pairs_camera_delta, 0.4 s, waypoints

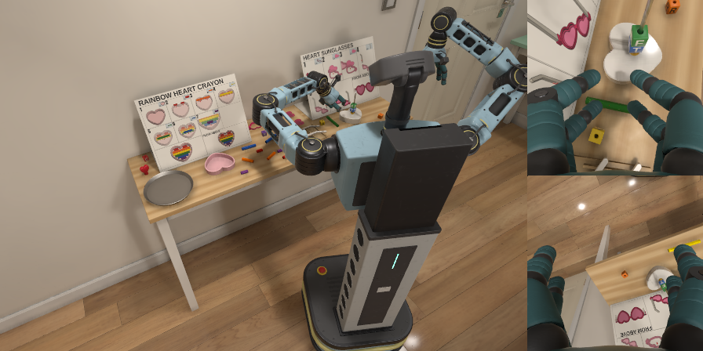R 607 -357 1271, 4 73 68, -99 10 -5, 112, tips 19 -66 131, 19 66 131, -19 66 131, -19 -66 131. L 334 -324 1540, 54 27 80, 61 52 -59, 28, tips 19 22 131, 19 -22 131, -19 -22 131, -19 22 131. Base. Camera 923, -4 -73 -68

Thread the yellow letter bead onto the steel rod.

R: position x=+0 y=+0 z=+0 rotation rx=+0.1 ry=+0.1 rz=-0.1 | L: position x=-52 y=+39 z=+29 rotation rx=-0.3 ry=+2.6 rz=+2.5 grip=-1 index index_x=+0 index_y=+0 index_z=+0 middle middle_x=+0 middle_y=+0 middle_z=+0 ring ring_x=+0 ring_y=+0 ring_z=+0 | base forward=+0 left=+0 turn_left=+0.0
